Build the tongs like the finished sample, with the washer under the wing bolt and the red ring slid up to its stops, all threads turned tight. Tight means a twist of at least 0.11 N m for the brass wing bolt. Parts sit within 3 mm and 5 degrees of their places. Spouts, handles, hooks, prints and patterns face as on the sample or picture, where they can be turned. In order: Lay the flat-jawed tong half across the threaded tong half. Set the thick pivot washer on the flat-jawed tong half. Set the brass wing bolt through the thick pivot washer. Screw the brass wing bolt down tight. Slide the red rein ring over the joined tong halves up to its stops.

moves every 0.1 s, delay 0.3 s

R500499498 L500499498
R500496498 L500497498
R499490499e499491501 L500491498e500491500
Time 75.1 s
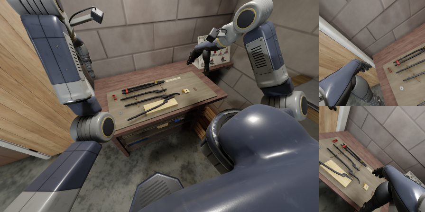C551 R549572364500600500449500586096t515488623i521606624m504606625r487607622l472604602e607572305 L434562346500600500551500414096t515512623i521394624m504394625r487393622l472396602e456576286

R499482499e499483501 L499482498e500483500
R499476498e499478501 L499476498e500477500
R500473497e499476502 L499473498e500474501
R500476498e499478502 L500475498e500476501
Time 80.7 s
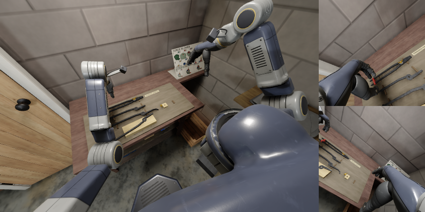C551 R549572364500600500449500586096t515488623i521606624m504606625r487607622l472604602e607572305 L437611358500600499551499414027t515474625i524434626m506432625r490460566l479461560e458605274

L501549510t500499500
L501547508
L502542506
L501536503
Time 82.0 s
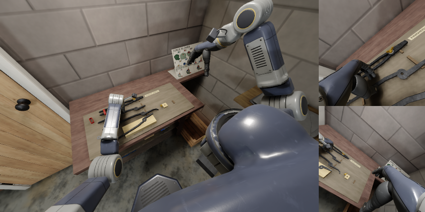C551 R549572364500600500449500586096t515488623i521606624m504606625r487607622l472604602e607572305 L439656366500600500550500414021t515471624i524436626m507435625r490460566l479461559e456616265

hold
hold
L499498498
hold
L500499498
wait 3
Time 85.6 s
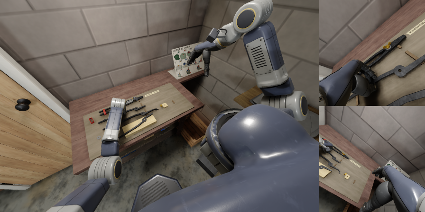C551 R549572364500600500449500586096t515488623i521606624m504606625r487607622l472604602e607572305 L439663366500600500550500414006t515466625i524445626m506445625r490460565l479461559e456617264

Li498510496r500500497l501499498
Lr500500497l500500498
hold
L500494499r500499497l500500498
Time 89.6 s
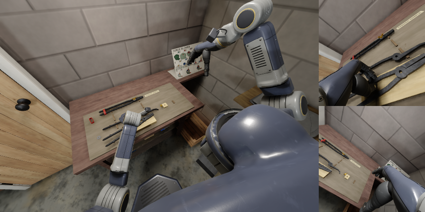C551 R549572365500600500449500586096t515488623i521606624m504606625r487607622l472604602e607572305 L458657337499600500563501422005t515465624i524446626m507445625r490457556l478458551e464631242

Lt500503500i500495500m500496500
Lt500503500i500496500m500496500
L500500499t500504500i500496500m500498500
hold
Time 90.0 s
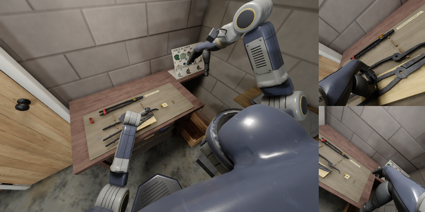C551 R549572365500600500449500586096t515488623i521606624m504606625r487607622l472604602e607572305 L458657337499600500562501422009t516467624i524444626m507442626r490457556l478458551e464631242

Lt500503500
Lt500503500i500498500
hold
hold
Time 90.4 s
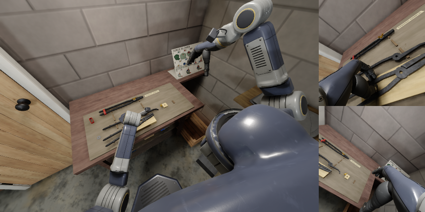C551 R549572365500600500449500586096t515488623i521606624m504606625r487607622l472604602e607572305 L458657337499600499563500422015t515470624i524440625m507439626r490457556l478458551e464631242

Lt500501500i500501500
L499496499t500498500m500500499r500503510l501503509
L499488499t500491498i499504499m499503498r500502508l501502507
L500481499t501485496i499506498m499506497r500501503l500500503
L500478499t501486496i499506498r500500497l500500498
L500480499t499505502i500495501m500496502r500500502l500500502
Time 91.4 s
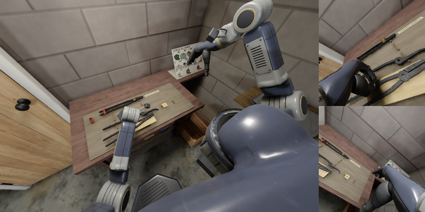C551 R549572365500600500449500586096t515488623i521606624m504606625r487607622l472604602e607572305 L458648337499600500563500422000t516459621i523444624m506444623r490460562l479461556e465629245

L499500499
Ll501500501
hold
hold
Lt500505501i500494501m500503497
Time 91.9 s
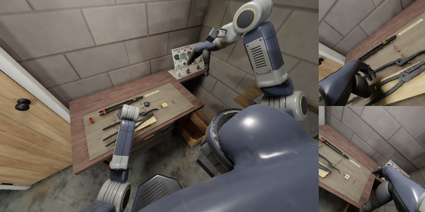C551 R549572365500600500449500586096t515488623i521606624m504606625r487607622l472604602e607572305 L458646337499600499563500422015t515468624i524438625m506439625r490460566l478461559e465629246

Lt500518503i499480503m499513485
Lt500532501i494466501m499519466
Lt500535498i492466497m501513459
Lt501525496i494478495m501504471
Lt500514497i496490497m501500487
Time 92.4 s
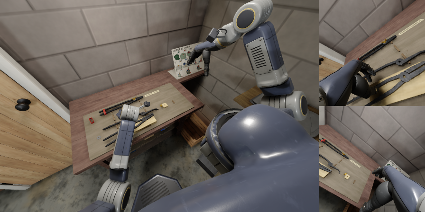C551 R549572365500600500449500586096t515488623i521606624m504606625r487607622l472604602e607572305 L458646337499600499563500422029t515480627i523424628m505449614r490460566l479461560e465629246

Lm500500495
Lm500499496
L498499498t500496501i500504501
L490499495t500488502i500513502
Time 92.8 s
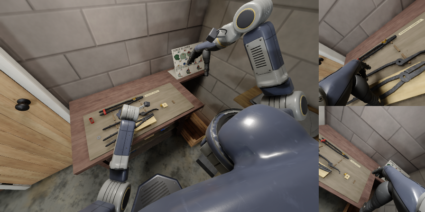C551 R549572365500600500449500586096t515488623i521606624m504606625r487607622l472604602e607572305 L458646337499600499563500422070t515511623i516396624m506458578r490460566l479461560e465629246

L479499491t500485500i500516498
L468500486500500499500t500488497i500513494
L459500483t500491492i500512485
L455499482t501489485i501511485
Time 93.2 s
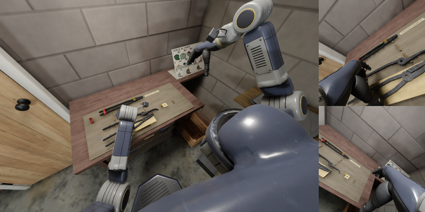C551 R549572365500600500449500586096t515488623i521606624m504606625r487607622l472604602e607572305 L455646336499600499562500422058t515504625i515405626m506457574r490460566l479461560e464629246

L454499481t501490486i501510490
L454500481t501488490i501510496
L454500481t500495497i500500499
L453500481t500495498i500504499m500500498r500500499l500500499
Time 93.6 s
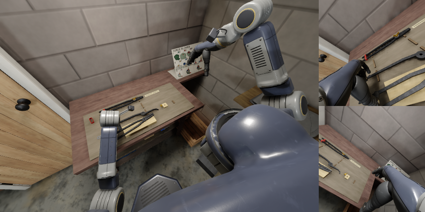C551 R549572365500600500449500586096t515488623i521606624m504606625r487607622l472604602e607572305 L438646329500600499562500422033t516488613i516423609m506457574r490460566l479461560e460632241

L454503481500500499500t500497499i500503500m500499500r499500500l500501500
L461513484m500500501
L470523487t501498500m500500501r500500501
L483529492t500501500
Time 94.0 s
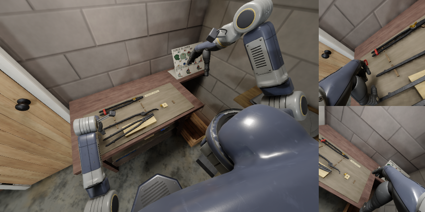C551 R549572365500600500449500586096t515488623i521606624m504606625r487607622l472604602e607572305 L417646321500600499562500422021t516479606i517428607m506457573r490460566l479461559e455634237

L494529496t501497499i501504499m500500498r500500499l500499499
L499524498t500498500i500500501m501500500r500500499l500499500
L500517499t500498500i500502500m500500499
L500508499t500500501i500498501m500500501r500500501
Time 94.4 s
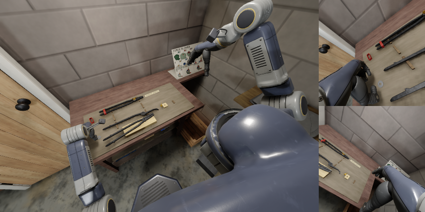C551 R550572365500600500449500586096t515488623i521606624m504606625r487607622l472604602e608572305 L407656317501600499562499422018t517477606i517431607m506457574r490460566l479461560e453635233

L500502499i500499500
hold
hold
hold
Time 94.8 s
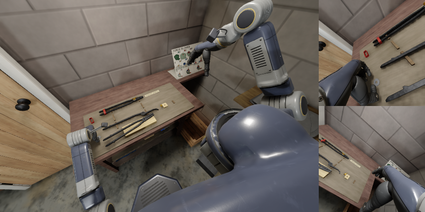C551 R550572365500600500449500586096t515488623i521606624m504606625r487607622l472604602e607572305 L407663317501600499562499422016t517475606i517432608m506457574r490460566l478460560e454636229

L500501499
L500503499
L500505499
L500506499501499500500
L500506499
L500505499
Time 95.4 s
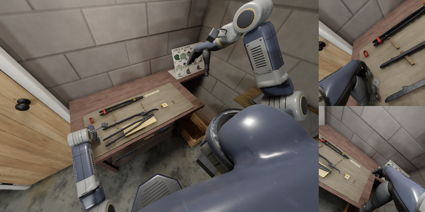C551 R549572365500600500449500586096t515488623i521606624m504606625r487607622l472604602e607572305 L407664317500600499562499422016t517475607i517431608m506457574r490460566l478460560e454636229

L500504499
L500505499
L500505499
L500505498
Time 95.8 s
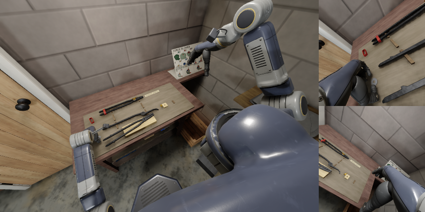C551 R549572365500600500449500586096t515488623i521606624m504606625r487607622l472604602e607572305 L407666317500600500563500422016t517475607i517431608m506457574r490460566l478460560e454636228

L500504498
L500502499
L500501499
hold
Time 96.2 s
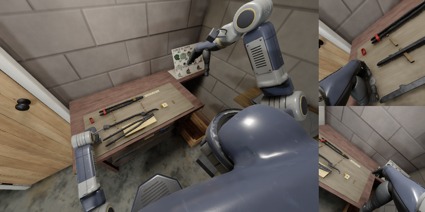C551 R549572365500600500449500586096t515488623i521606624m504606625r487607622l472604602e607572305 L407669317500600500563500422016t517475607i517431608m506457574r490460566l478460560e454636227

hold
Lt500495500i500504501
hold
Li501505500
Lt501498500i501505500
Li501505500
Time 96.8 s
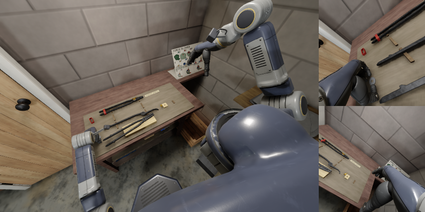C551 R549572365500600500449500586096t515488623i521606624m504606625r487607622l472604602e607572305 L407669317500600501563500422013t517473607i517433608m506457574r490460566l478460560e454636227

Lt500498500i500505500
Lt500501499i500501499r500500499
Lt500498498i500503498m500500497r500500497l500500498
Lt500497498i501504498l501500497
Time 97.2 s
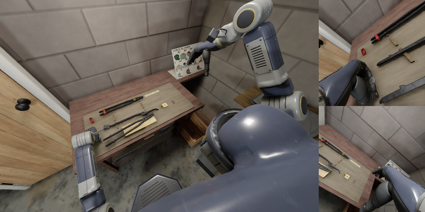C551 R549572365500600500449500586096t515488623i521606624m504606625r487607622l472604602e607572305 L407669317500600501563500422009t518471607i518437608m506457574r490460566l478460560e454636227

Lt500495499i501505499m500500497r500500497
Lt500496498m500500497r500500497l501499498
Lm500500497r500500497l501500498
Lm500500497r500500497l500500498
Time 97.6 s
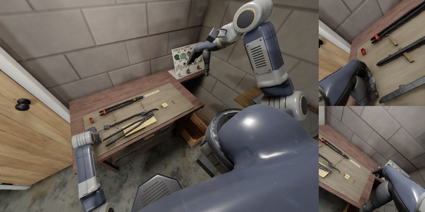C551 R549572365500600500449500586096t515488623i521606624m504606625r487607622l472604602e607572305 L407669317500600500563500422008t518470606i518437607m506457572r490460564l479460557e454636227

R499504498 L499497498
R499515498 L499485498m500500497r500499497l500500498
R500528498 L501471500
R501540498 L507460502t499498499m500500497r500499498l500499498
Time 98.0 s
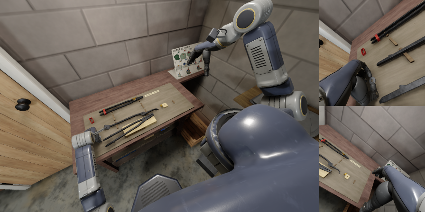C551 R549572365500600500449500586096t515488623i521606624m504606625r487607622l472604602e607572305 L407669317500600500563500422008t518470606i518437608m506456568r490460560l479460555e454636227

R500548499e499534483 L517461506t499499499i501504498m500499498r500499499
R499552498e497535480 L533477512m500499500l500499500
R500553498e495536478 L545493517r500499501
R500553498 L550499519m500500502
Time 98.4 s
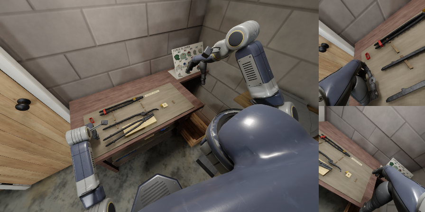C551 R550587365500600499449500586096t515488623i521606624m504606625r487607622l472604602e608581302 L409656318500600501563500422008t518470607i518437609m506456564r490459558l478459553e454636230

R499553498 L550500519t499498499
R499551498 L550499519i500505497
R500548499e488527478 L550499518t499497499m500500499r499500499
R500542499e490521481 L550499519500501500500t499497498i501506497m500500498r499499498l500500499
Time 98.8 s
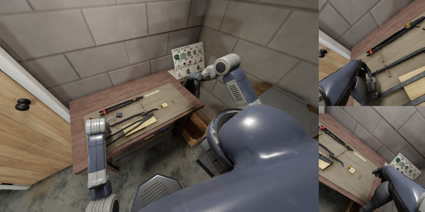C551 R549611365500600499449500586096t515488623i521606624m504606625r487607622l472604602e605597292 L429652326500600500563500422009t518470606i518437608m506456566r490458558l478459553e456634235

R499533498e491517485 L550500519
R499524498e492512489 L549500518m500499498l500500499
R500516499 L546499517i501505498
R500507499 L540499514i501505497
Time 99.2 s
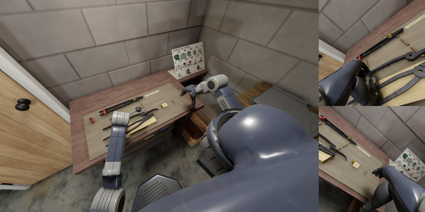C551 R549631365500600499449500586096t515488623i521606624m504606625r487607622l472604602e600610283 L451652335500600500563500422009t518470607i518437608m506456565r490458557l478459552e460632241

L532500511
L522503508
L513504504l501499499
L505502501
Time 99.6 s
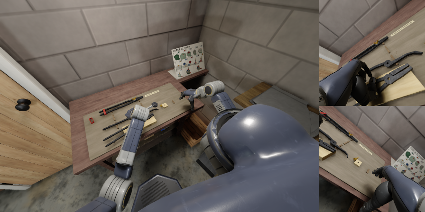C551 R549637365500600500449500586096t515488623i521606624m504606625r487607622l472604602e597614279 L470652342500600500563500422009t518470607i518437608m506455563r490457557l478459552e466627248

hold
hold
hold
hold
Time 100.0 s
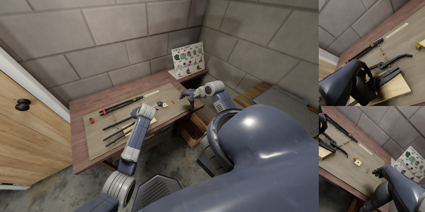C551 R549637365500600500449500586096t515488623i521606624m504606625r487607622l472604602e597614279 L475654345500600500563500422009t518470607i518437608m506455563r490457556l478458551e469625251

hold
L500499498
R500499498
R500498497
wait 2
L503504501
L506508503
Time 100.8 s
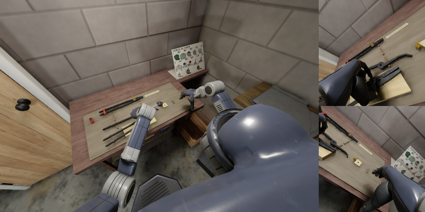C551 R549637364500600500449500586096t515488623i521606624m504606625r487607622l472604602e597614279 L475654345500600500562500422009t518470607i518437608m506455563r490457556l478458551e469625251

L507508504
L506506503
L503505501
L500505499
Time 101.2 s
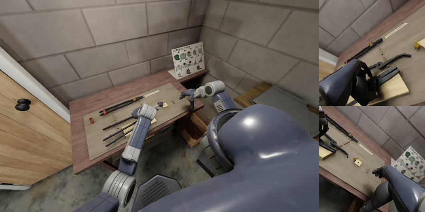C551 R549637364500600500449500586096t515488623i521606624m504606625r487607622l472604602e597614279 L476656345500600500563500422009t518470607i518437608m506455563r490457556l478458551e469625252

L499503499
L499502499
hold
L500500498
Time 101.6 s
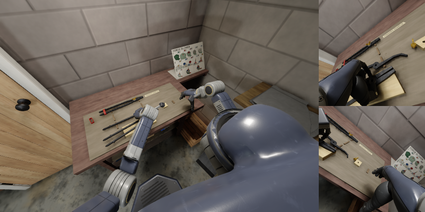C551 R549637364500600500449500586096t515488623i521606624m504606625r487607622l472604602e597614279 L478658347500600500562500422009t518470607i518437608m506455563r490457556l478458551e470624252

hold
hold
Li500504498
Lt500499499i500502499
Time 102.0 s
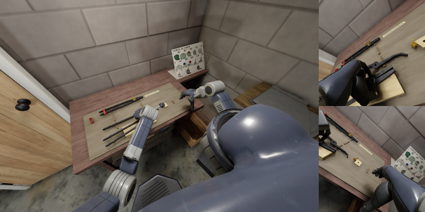C551 R549637364500600500449500586096t515488623i521606624m504606625r487607622l472604602e597614279 L478659347500600500563500422009t518470607i518437608m506455563r490457556l478458551e470624252

Lt500501500i500499500
Lt500503500i500498500
Li500497500
Li500498500
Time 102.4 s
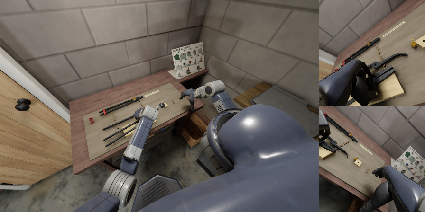C551 R549637364500600500449500586096t515488623i521606624m504606625r487607622l472604602e597614279 L478659347500600500562500422009t518470607i518437608m506455563r490457556l478458551e470624252

hold
hold
L500491499
L500482499
L500477499t500499500i500499500m500501504r500500502l500502502
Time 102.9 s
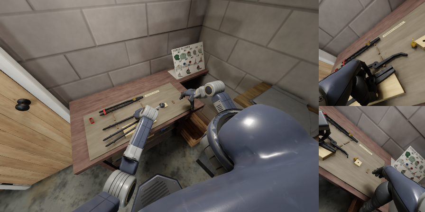C551 R549637364500600500449500586096t515488623i521606624m504606625r487607622l472604602e597614279 L478659347500600500562500422013t518473607i518435607m506455563r490457556l478458551e470624252

L499478498m500502507r501503504l500501502
L499481498m500502508r500502506l501502505
L500486499m500500506r500500504l500501503
L500492499m500500504r500500504
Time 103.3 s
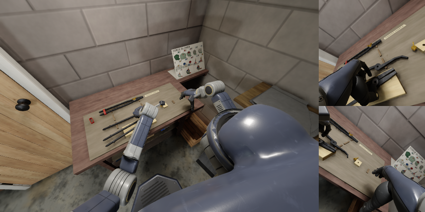C551 R549637364500600500449500586096t515488623i521606624m504606625r487607622l472604602e597614279 L478653347500600500562500422013t518473607i518434607m506455564r490457557l478458551e470623253

Lr500500502l500500502
Lr500500502
Lm500500501r500500502
Ll500500502
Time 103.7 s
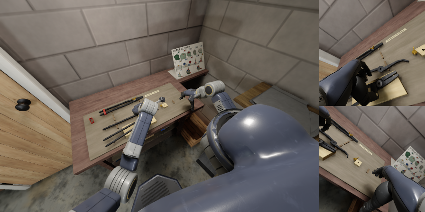C551 R549637364500600500449500586096t515488623i521606624m504606625r487607622l472604602e597614279 L478647347500600500562500422012t518472607i518434607m506457573r490459563l478460556e471622255

hold
Lt500501501i499499503
Lt500506509i497491511
Lt501521517i497477517
Lt500530515i498469512
Lt498531506i500476504l501501501
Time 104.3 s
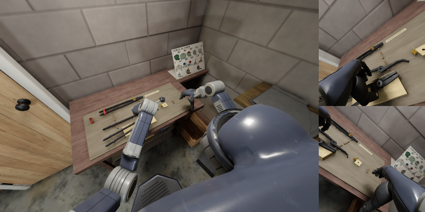C551 R549637364500600500449500586096t515488623i521606624m504606625r487607622l472604602e597614279 L478647347500600500562500422012t518472607i518433608m506457574r490459566l478460559e471622255

Lt497519500i501485499
Lt498509498
hold
hold
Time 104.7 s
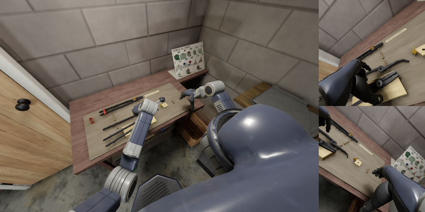C551 R549637364500600500449500586096t515488623i521606624m504606625r487607622l472604602e597614279 L478647346500600500562500422059t517503625i514401625m506457574r490459566l478461559e471622255

Rm500499500
Ri498500500m500485500r500492501l500499501
Ri496500500m500453485r500462496l502480507
Ri495500500m501446465r502438471l505448498
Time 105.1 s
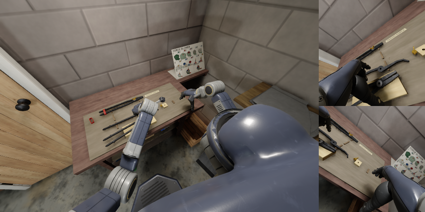C551 R549637364500600500449500586096t515488623i521606624m504606625r487607622l472604602e597614279 L478647346500600500562500422070t516512623i515396624m506457574r490459566l479461560e471622255

Rm502461454r502449450l507439471
Ri498500500m502484466r503477452l505461452
Rl502488465
Rr500500492l500501484
